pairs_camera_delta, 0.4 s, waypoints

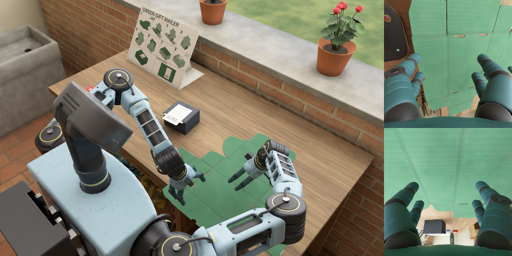R 190 175 1254, -31 44 84, -70 50 -52, 92, tips 19 -55 133, 19 53 134, -19 53 134, -19 -53 134. L -10 204 1177, 25 50 83, 65 -72 24, 92, tips 19 55 133, 19 -52 134, -19 -52 134, -19 52 134. Base. Camera 1045, 0 -72 -69

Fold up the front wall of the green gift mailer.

R: position x=-1 y=+34 z=+33 rotation rx=+0.1 ry=+0.1 rz=+0.0 grip=-12 thumb thumb_x=+0 thumb_y=+3 thumb_z=-1 index index_x=+0 index_y=-3 index_z=-2 middle middle_x=+0 middle_y=-3 middle_z=-2 ring ring_x=+0 ring_y=+3 ring_z=-1 | L: position x=-5 y=+17 z=+4 rotation rx=+1.9 ry=+1.1 rz=-1.6 grip=-2 thumb thumb_x=+0 thumb_y=-4 thumb_z=-2 index index_x=+0 index_y=-1 index_z=-3 middle middle_x=+0 middle_y=-1 middle_z=-3 ring ring_x=+0 ring_y=+1 ring_z=-3 | base forward=+0 left=+0 turn_left=+0.0
